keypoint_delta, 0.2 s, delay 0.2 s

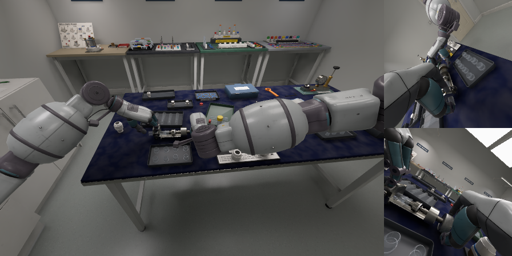R 18 469 534, -2 88 47, -3 -47 88, 29, tips 22 24 153, 22 92 155, 9 56 79. L -196 445 514, 11 95 28, -99 13 -3, 17, tips 21 -32 153, 23 -84 154, 9 -55 93. Base. Head -1 40. Camera 505, 0 64 77, 100 0 0

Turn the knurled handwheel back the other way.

R499506504502503494501500502t500499500i500501500m500499501 L502520504496500496488504495t500501500i502504501m500500500 B500500500 E499500
